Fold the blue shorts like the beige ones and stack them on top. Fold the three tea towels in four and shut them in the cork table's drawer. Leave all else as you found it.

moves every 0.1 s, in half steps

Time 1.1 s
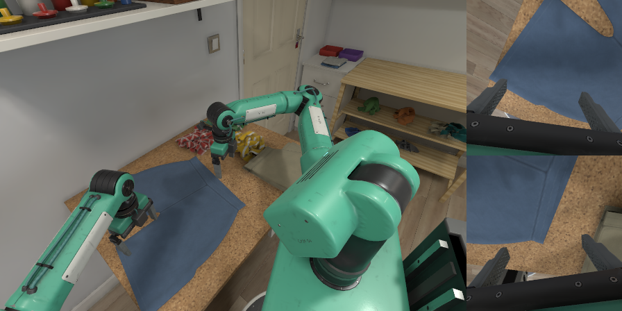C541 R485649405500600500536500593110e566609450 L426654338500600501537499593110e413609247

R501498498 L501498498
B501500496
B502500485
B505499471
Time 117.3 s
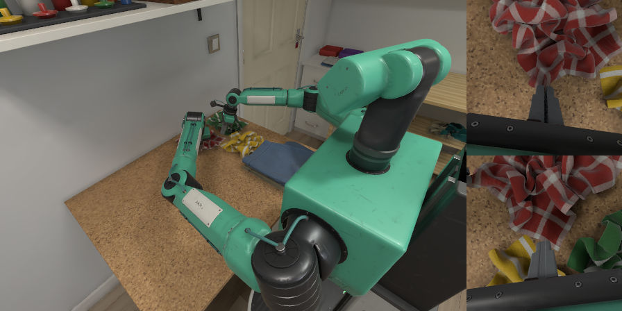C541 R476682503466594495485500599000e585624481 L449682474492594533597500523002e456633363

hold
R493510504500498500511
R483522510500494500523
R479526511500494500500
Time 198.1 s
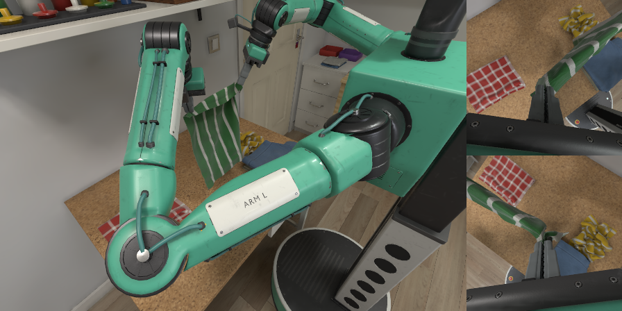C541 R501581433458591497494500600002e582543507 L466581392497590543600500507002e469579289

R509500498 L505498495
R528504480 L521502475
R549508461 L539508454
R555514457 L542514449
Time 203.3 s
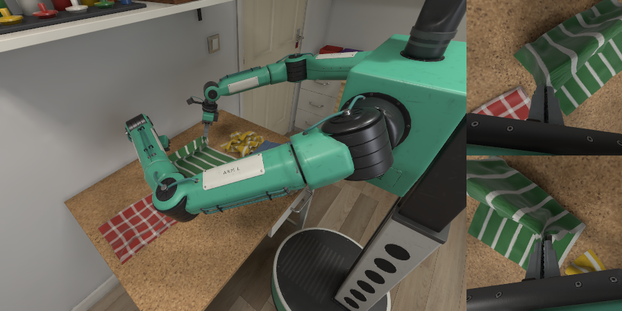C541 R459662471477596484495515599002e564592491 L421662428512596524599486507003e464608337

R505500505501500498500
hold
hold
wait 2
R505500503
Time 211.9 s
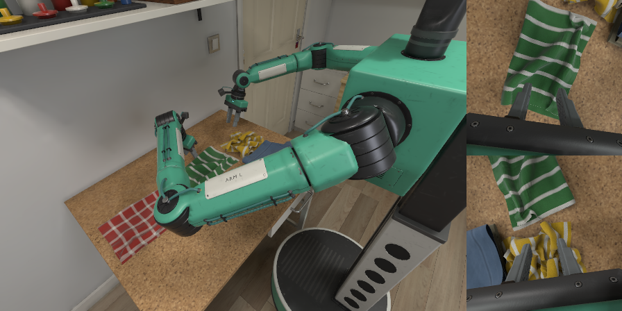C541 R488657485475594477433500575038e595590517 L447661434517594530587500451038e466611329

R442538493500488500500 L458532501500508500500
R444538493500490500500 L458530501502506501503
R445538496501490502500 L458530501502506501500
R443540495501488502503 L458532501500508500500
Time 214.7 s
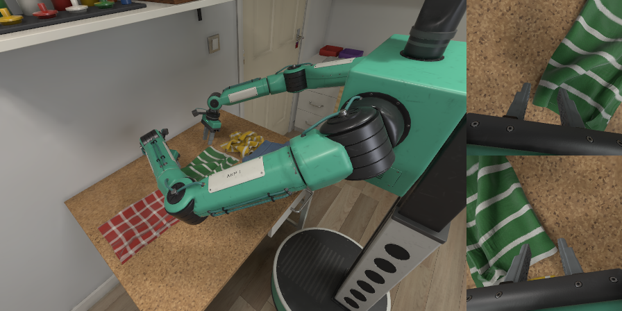C541 R458680481472594482446500584041e564602487 L424680437508594533597500475041e468616340

R502504499500532500500 L505502503500466500500
R504502501500530500500 L506502502500466500500
R504504499500530500500 L506504502500466500500
R502502499499530502500 L504504501500466500500
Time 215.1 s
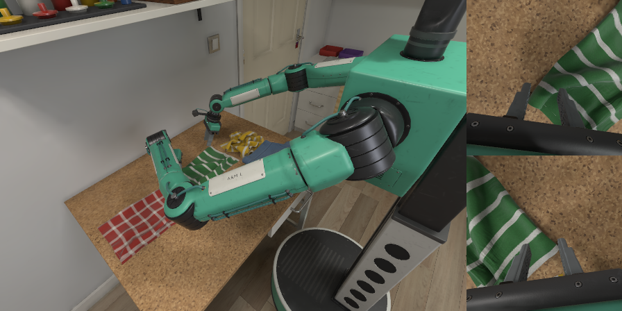C541 R458681482468594489467500594041e565602489 L425681437500594534600500500041e468617337

R502502499499532502500 L503502503500466500500
R502502499500532500500 L504502501499466502500
R502504499500530500500e490494491 L506502502499466502500
R502504499500530500500 L506504502500466500500
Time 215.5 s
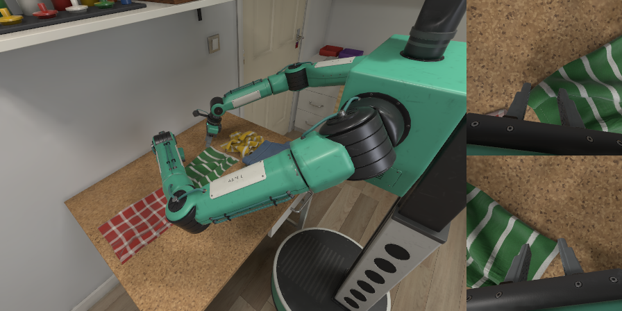C541 R457682481466594497489500599041e565601489 L425682437491594533597501526041e469619336

R502502501500532500500 L506504502500466500500
R502502501500532500500 L504502501500466500500
R504502499500530500500 L504502501500466500500
R504502499500530500500 L506504500499466502500
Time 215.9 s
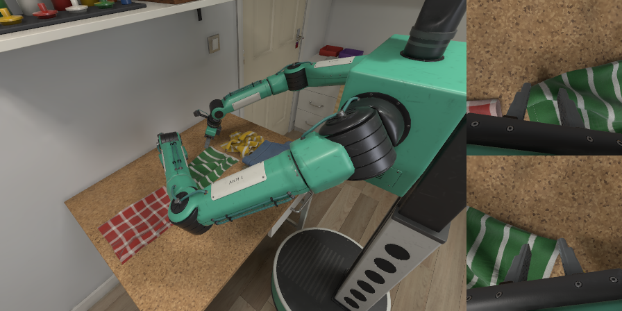C541 R457683481467594504513500599041e564600488 L426684438483594530587500549041e470621336

R502502499500530500497 L506504500499466502500
R502502499500532500500 L504502501500466500500
R504502501500532500500 L504502501500466500500
R504504501500530500500 L506502500498466499500
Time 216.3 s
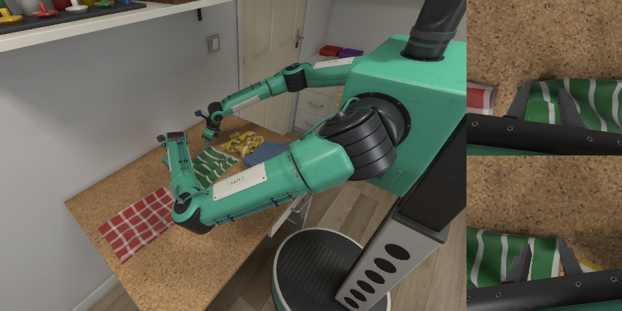C541 R457684482469594512536500593038e563600486 L427685438476594525572500570041e472623337

R504504499500530500500e485498479 L506502500500466500500e504504518
R505502497499532502500 L506504500499466502500
R504500499501530502500 L507502498499468502500
R504502499500518500500 L506500500500480500500
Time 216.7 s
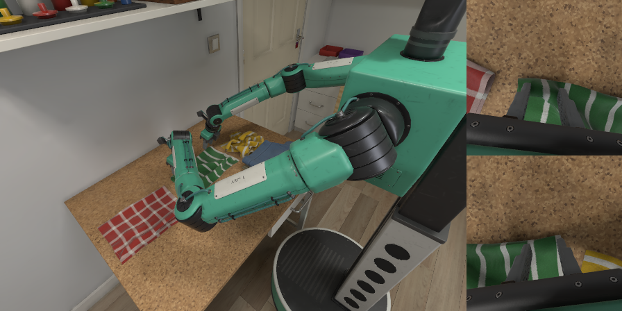C541 R457685481471594518554500584038e561600484 L427686438471594519555500584041e473625340

L504498501500494500497
hold
L502498499500500500490
hold
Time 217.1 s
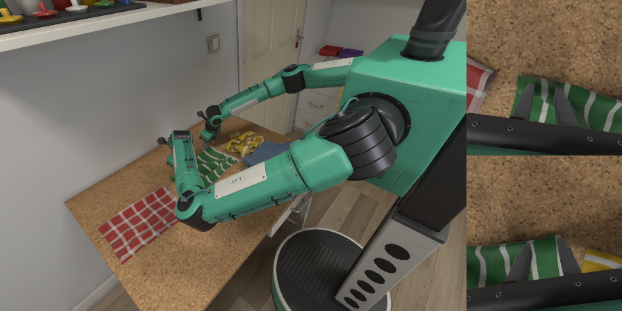C541 R457686481472594519556500583038e560600483 L427686438471594518552500585030e473625340

L502496499500500500510
L502496501
hold
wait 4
R504498501 L504496501
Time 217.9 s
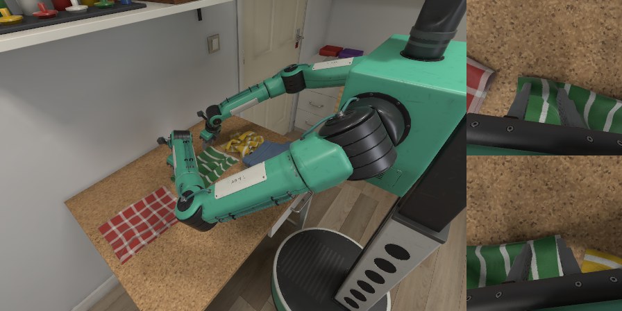C541 R457686481472594519556500583038e560600483 L427686438471594518552500585040e473625340

hold
hold
hold
R502506501 L502506501
R502514501 L502514501
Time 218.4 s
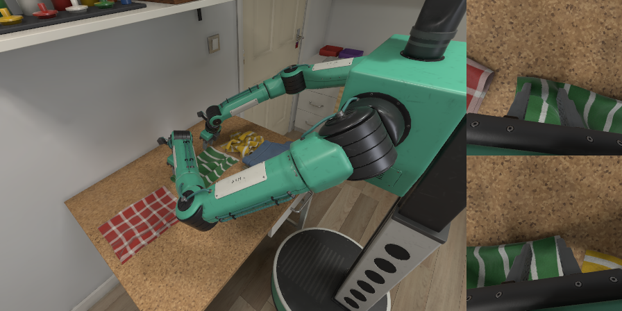C541 R457686482472594519556500583038e560601482 L427686438471594518552500585040e473625341

R504518499 L504518499
R504518499 L502516499
R504518499 L502516501
R502516499 L502516501
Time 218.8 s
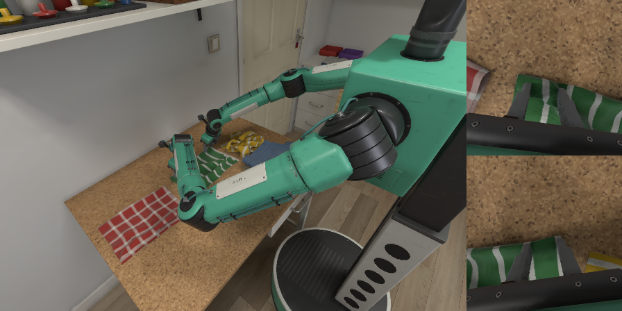C541 R457691482472594519556500583038e560604480 L427691438471594518552500585040e474627341

R502516499 L504516501
R504516499 L504514501
R506512502 L504508501
hold
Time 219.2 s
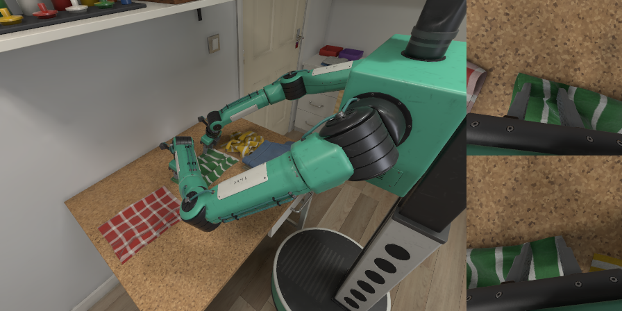C541 R457693481471594519556501583039e559605478 L428693438470594518552500585040e475628342

hold
R507510504501500498492 L502504499498500499490
L502504499500500500490
hold
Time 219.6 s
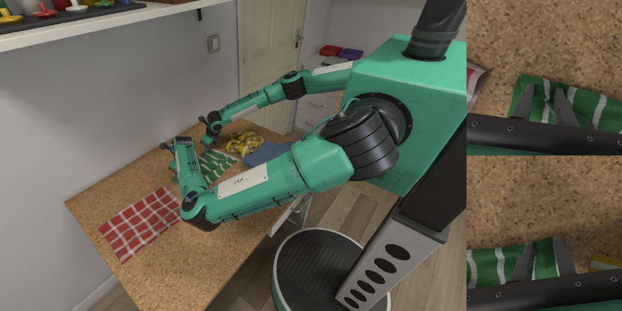C541 R457693482471594519556501583030e560605478 L428693438470594518552500585030e475628342

hold
R505508497501500498495 L502502501501500498495
hold
R505508497 L502504501500500500500
